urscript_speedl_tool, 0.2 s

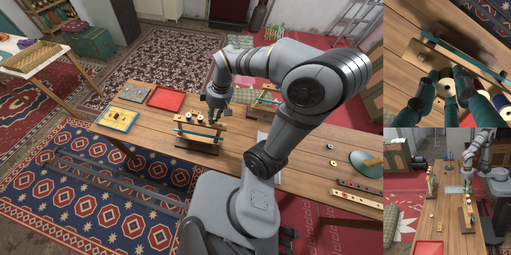R 101 534 370, -1 100 0, -50 -1 -87, 27. Base. Camera 854, 0 86 52, 100 0 0

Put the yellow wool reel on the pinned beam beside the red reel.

speedl(in_tool([0.003, 0.001, 0.060, 0.00, 0.00, 0.00]), a=5)
rq_move(217)
set_base([0.000, 0.000, 0.00])
